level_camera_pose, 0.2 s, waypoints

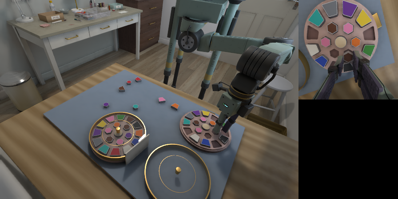R 276 413 346, 0 100 0, 87 0 50, 21. Base. Camera 1257, 4 66 75, 100 -7 0
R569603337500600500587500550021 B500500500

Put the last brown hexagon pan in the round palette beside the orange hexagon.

R569603336500600500587500549015
